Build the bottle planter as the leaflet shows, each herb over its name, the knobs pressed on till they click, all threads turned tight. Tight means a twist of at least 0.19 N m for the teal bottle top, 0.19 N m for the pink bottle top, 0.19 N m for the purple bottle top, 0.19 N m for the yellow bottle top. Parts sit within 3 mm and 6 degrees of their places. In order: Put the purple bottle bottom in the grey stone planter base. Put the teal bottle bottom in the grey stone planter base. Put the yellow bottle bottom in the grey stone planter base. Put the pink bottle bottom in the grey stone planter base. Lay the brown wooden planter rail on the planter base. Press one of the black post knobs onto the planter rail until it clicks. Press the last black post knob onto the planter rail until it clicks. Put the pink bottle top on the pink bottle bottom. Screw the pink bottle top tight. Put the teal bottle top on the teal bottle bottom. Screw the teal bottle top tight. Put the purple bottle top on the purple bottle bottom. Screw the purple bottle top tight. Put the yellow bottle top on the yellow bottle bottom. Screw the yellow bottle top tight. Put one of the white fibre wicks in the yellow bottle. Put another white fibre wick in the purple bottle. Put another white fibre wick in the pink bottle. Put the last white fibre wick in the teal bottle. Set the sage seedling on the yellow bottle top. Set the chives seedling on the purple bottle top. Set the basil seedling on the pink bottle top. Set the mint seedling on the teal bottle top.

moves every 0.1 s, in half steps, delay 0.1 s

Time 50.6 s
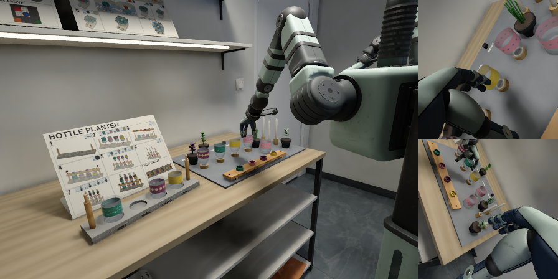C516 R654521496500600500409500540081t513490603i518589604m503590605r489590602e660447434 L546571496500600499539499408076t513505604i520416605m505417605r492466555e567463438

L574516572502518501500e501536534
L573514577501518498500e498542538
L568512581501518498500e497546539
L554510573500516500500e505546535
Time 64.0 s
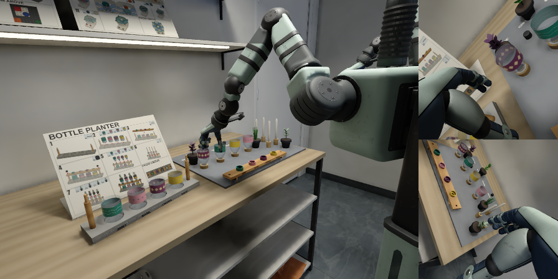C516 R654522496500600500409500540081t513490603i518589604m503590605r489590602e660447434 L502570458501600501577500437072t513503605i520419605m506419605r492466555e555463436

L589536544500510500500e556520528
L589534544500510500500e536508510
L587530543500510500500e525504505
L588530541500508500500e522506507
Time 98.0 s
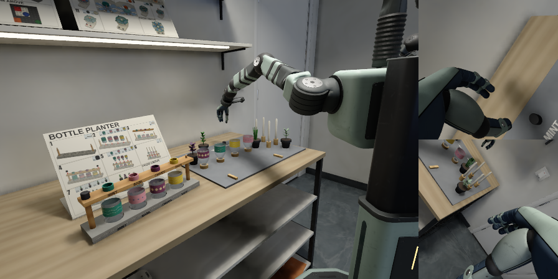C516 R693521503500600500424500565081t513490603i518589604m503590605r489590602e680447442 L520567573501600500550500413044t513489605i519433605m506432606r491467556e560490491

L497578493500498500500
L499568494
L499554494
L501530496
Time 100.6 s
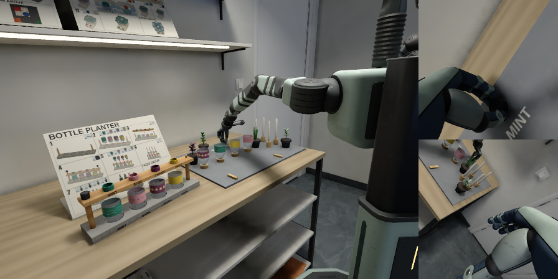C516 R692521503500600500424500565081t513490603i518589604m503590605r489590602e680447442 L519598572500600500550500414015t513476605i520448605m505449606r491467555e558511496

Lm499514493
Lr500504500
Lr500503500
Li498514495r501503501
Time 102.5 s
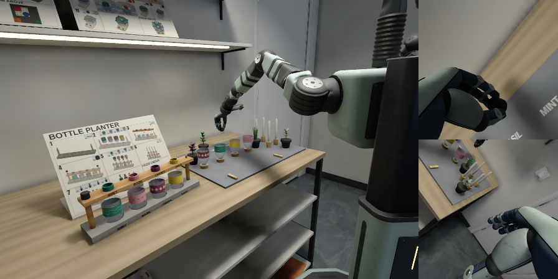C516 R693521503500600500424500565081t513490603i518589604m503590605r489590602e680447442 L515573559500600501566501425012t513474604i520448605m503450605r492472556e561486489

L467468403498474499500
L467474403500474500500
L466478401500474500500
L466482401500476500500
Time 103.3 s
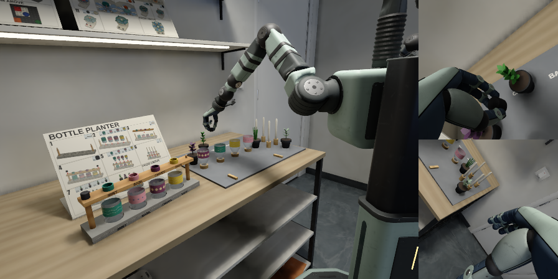C516 R692521503500600500424500565081t513490603i518589604m503590605r489590602e680447442 L499563517501600501589500455012t513474604i520448605m503450605r492472556e560465473

L465490399499474502500
L465492399499474502500
L467492400500476500500
L468492401498476499500
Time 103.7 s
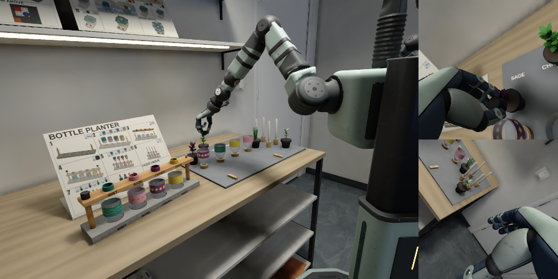C516 R692521503500600500424500565081t513490603i518589604m503590605r489590602e680447442 L491561495500600501596501473012t513474604i520448605m503450605r492472556e557461465

L465494399498474499500
L465496399500474500500e481494478
L466498401500476500500e489502495
L467500403500476500500e486506500
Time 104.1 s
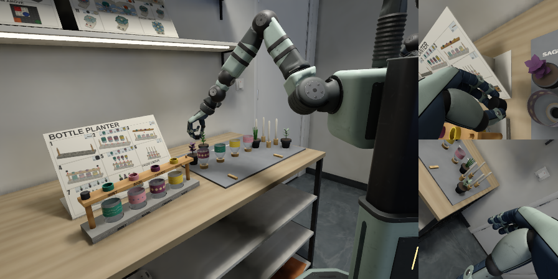C516 R692521503500600500424500565081t513490603i518589604m503590605r489590602e680447442 L483560471500600501600500493012t513474604i520448605m503450605r492472556e552458458

L468502401500476500500e482512505
L469504406499476502500e474512499
L475510423499480502500e470512491
L482516442500486500500e468512490
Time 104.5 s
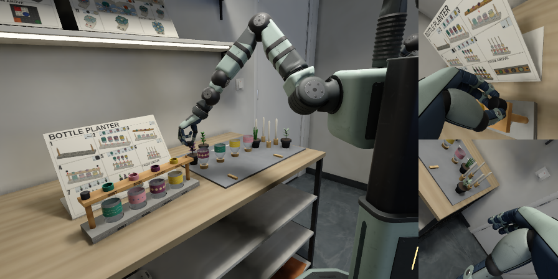C516 R692521503500600500424500565081t513490603i518589604m503590605r489590602e680447442 L476561454500600500600500509012t513474604i520448605m503450605r492472556e548460458

L491512467500492500500
hold
hold
hold
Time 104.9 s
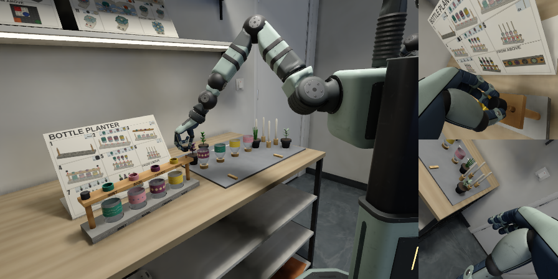C516 R692521503500600500424500565081t513490603i518589604m503590605r489590602e680447442 L474564448500600501599500514012t513474604i520448605m503450605r492472556e544462457

hold
L501502498
L501508498
L503510499502500501500
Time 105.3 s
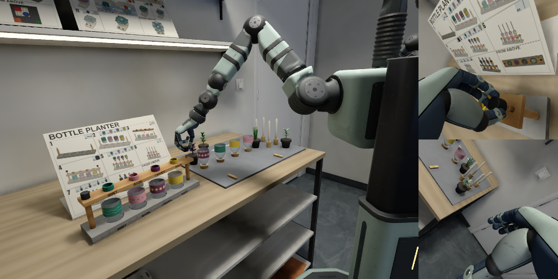C516 R692521503500600500424500565081t513490603i518589604m503590605r489590602e680447442 L474564448500600500599500514012t513474604i520448605m503450605r492472556e543462457

L503510499
L503510499502500501500
L503508499
L503508499
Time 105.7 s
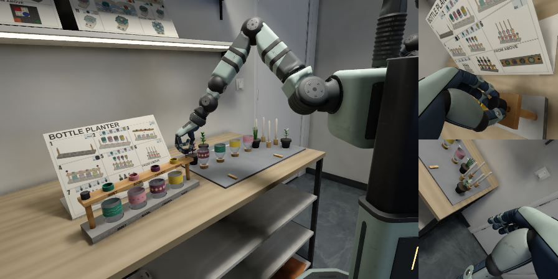C516 R692521503500600500424500565081t513490603i518589604m503590605r489590602e680447442 L474567449499600501599501514012t513474604i520448605m503450605r492472556e542463457

L501510498
L501510498
L502510497
L504510498
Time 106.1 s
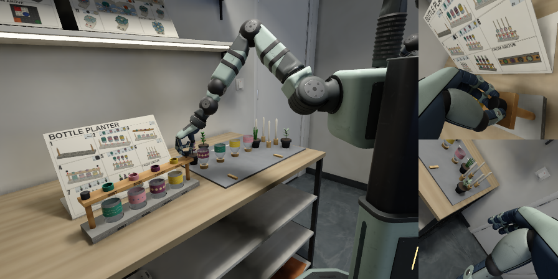C516 R692521503500600500424500565081t513490603i518589604m503590605r489590602e680447442 L474569449499600501599501514012t513474604i520448605m503450605r492472556e540465458

L503506499
L503502499
hold
hold
L503500499
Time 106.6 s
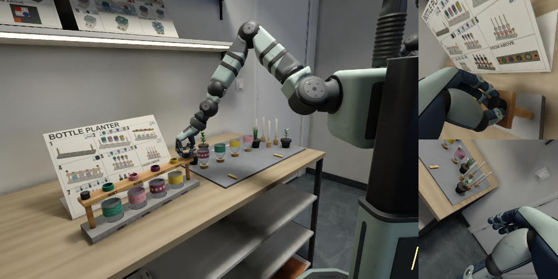C516 R692521503500600500424500565081t513490603i518589604m503590605r489590602e680447442 L474571449499600501599501514012t513474604i520448605m503450605r492472556e540465458

L501504498
L502506497
L504510498
L503514499
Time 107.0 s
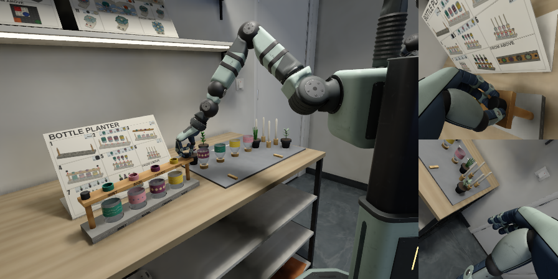C516 R693521503500600500424500565081t513490603i518589604m503590605r489590602e680447442 L474571449498600502599501514012t513474604i520448605m503451605r492472556e539466458

L503516499
L503520499
L501522498
L503524499
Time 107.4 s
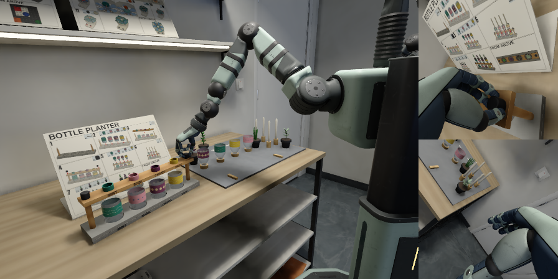C516 R693522503500600500424500565081t513490603i518589604m503590605r489590602e680447442 L474571449498600501599502514012t513474604i520448605m503451605r492472556e538467459

L503528499
L496502499500500500500
Li498512496
hold
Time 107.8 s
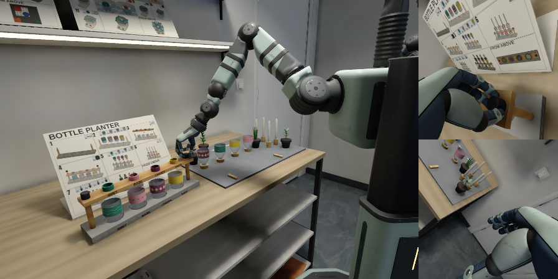C516 R693522503500600500424500566081t513490603i518589604m503590605r489590602e680447442 L474572449497600501599502514012t512475604i520449605m503452604r492472556e539467459

Li498510497
hold
Li498511496
Lt503474489i498510496
Lt501487496i499505498m500505497
Lt501500500i500499500m500500501
L498500499t500501500m500499500
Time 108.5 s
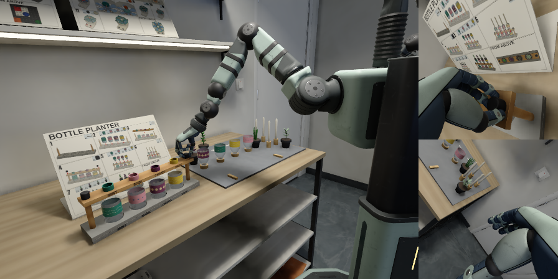C516 R693521503500600500424500565081t513490603i518589604m503590605r489590602e680447442 L474572449497600501599502514014t512476604i520448605m503451605r492472556e539467459

Li500499500
Lt500500499i500499500m500499499
L501498498i500498500m500498500
Lt500504499i500495500m500493500r500499500
Lt501507500i500492500m501489500r500497500
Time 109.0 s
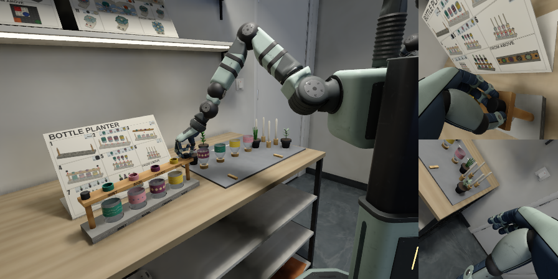C516 R692521503500600500424500565081t513490603i518589604m503590605r489590602e680447442 L474572449498600501599502514018t512478604i520446605m503449605r492472556e539466459

Lt501509500i500491500m501489500r500496500
Lt501504501m502493501r500496500
Lt500499501i500499500m501498501
L503480499500504500500t500501500i500497500m501497500r499498499
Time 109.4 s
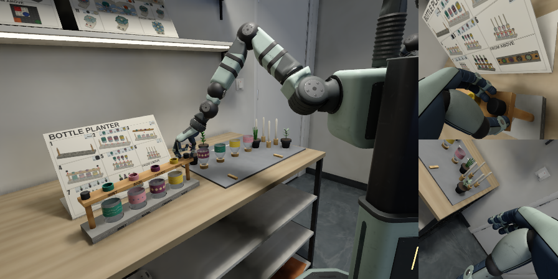C516 R692521503500600500424500565081t513490603i518589604m503590605r489590602e680447442 L474572449498600501599502514036t513486604i520437605m504438605r492468556e539466459

L504454501500506500500t500505500i500494500m501494500
L510442507500510500500t500509500i500491500m501491500r500499500e541468494
L519446515500514500500t500511500i500490500m500489500e546476510
L535458534500518500500t500511500i500489500m500489500e552480519
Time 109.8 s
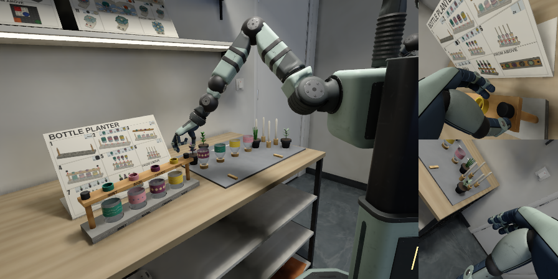C516 R692521503500600500424500565081t513490603i518589604m503590605r489590602e680447442 L475563450498600501600502508048t513491605i520430605m505430605r492466555e546461458

L550466554500522500500t500511500i500489500m500489500e561480517
L562476569499526497500
L569488576499530497500
L571498577500530500500
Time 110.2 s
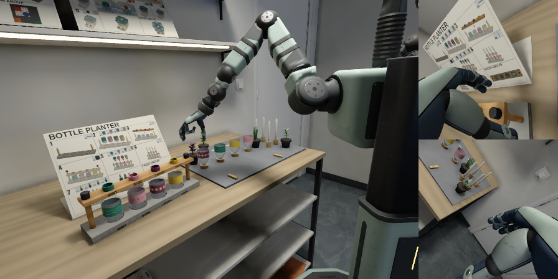C516 R692522503500600500424500565081t513490603i518589604m503590605r489590602e680447442 L484557461498600501600502493072t513503605i520418605m505419605r492466556e557457461

L571506577500530500500
L572510579500530500500
L572514579501530498500
L571516577501530498500
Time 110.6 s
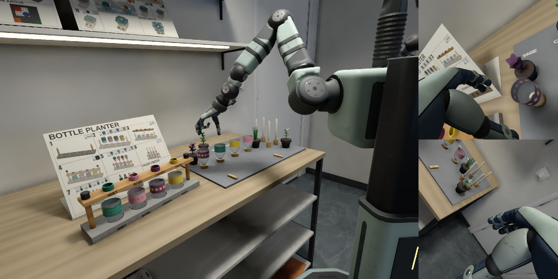C516 R692521503500600500424500565081t513490603i518589604m503590605r489590602e680447442 L500558478499600501596502471074t513504605i520418605m505418605r492466556e569457465

L569516576500530500500
L570520579500530500500
L570520579501530498500
L571520577501530498500e532516517
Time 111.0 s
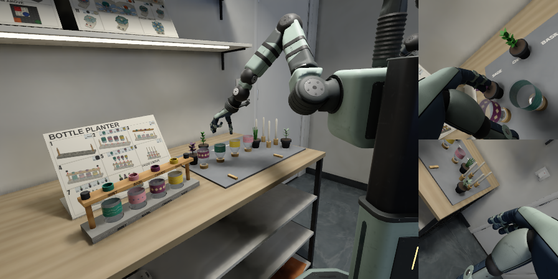C516 R693521503500600500424500565081t513490603i518589604m503590605r489590602e680447442 L515562495499600501587501450074t513504605i520418605m505418605r492466556e579460471

L569520576500530500500
L569518576500530500500
L569518576500530500500
L570518579500530500500
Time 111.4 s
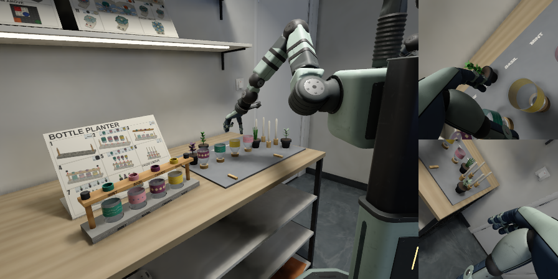C516 R693521503500600500424500565081t513490603i518589604m503590605r489590602e680447442 L530566512500600501573501432074t513504605i520418605m505418605r492466556e586464475

L570516579500530500500e516520518
L565514571499528497500e507516515
L556510563501524498500e493510510
L538506543500516500500e487504505
